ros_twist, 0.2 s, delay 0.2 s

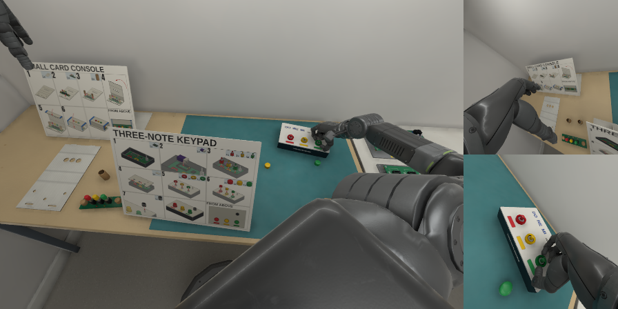R 274 -634 35, 0 -1 -100, 96 -27 0, 15, tips 17 26 106, 17 68 107, 6 44 66, -10 42 58, -22 40 53. L 601 58 467, 0 0 -100, -100 0 0, 96, tips 15 12 123, 21 -106 124, 4 -106 125, -13 -107 122, -28 -104 102. Base. Head -35 52. Camera 54 -47 643, 50 -35 -79, -57 -82 0

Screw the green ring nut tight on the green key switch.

right_twist: {linear: {x: 0.004, y: 0.001, z: -0.002}, angular: {x: 0.00, y: 0.01, z: 1.45}}
right_gripper: {position: 0.016}
right_thumb: {thumb_x: 0.000, thumb_y: 0.000, thumb_z: 0.000}
right_index: {index_x: 0.000, index_y: 0.000, index_z: 0.000}
right_middle: {middle_x: 0.000, middle_y: 0.001, middle_z: 0.006}
right_ring: {ring_x: 0.000, ring_y: 0.000, ring_z: 0.000}
right_little: {little_x: 0.003, little_y: 0.000, little_z: 0.005}
left_twist: {linear: {x: 0.000, y: 0.000, z: 0.000}, angular: {x: 0.00, y: 0.00, z: 0.00}}
left_gripper: {position: 0.096}
left_thumb: {thumb_x: 0.000, thumb_y: 0.000, thumb_z: 0.000}
left_index: {index_x: 0.000, index_y: 0.000, index_z: 0.000}
left_middle: {middle_x: 0.000, middle_y: 0.000, middle_z: 0.000}
left_ring: {ring_x: 0.000, ring_y: 0.000, ring_z: 0.000}
left_little: {little_x: 0.000, little_y: 0.000, little_z: 0.000}
cmd_vel: {linear: {x: 0.000, y: 0.000}, angular: {z: 0.00}}
head: {pan: 0.00, tilt: 0.00}
